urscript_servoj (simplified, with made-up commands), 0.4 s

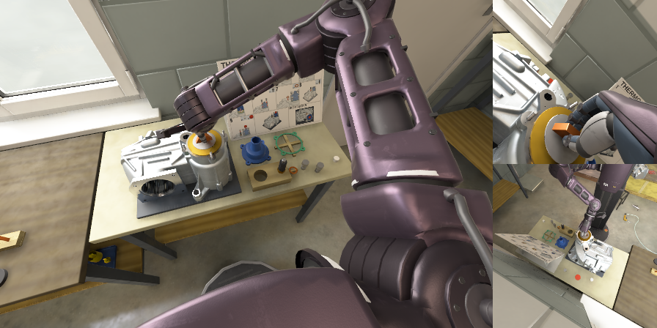R joints 107 24 -119 115 56 -71 106, 503 -38 931, 1 -3 -100, 100 -9 1, 7, tips 12 29 104, 21 48 106, 5 49 105, -8 34 48, -18 34 44. Torso joints 639. Base. Head -20 57. Camera 118 -26 1347, 52 -19 -84, -34 -94 0
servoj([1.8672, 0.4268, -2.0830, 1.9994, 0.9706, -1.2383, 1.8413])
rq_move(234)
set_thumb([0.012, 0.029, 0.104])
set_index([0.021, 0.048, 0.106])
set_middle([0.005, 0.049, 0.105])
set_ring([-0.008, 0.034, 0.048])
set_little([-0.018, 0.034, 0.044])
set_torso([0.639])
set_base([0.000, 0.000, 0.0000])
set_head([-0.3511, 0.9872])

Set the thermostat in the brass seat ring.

servoj([1.8626, 0.4290, -2.0852, 1.9980, 0.9643, -1.2363, 1.8427])
rq_move(211)
set_thumb([0.013, 0.024, 0.105])
set_index([0.021, 0.052, 0.106])
set_middle([0.005, 0.053, 0.106])
set_ring([-0.008, 0.035, 0.048])
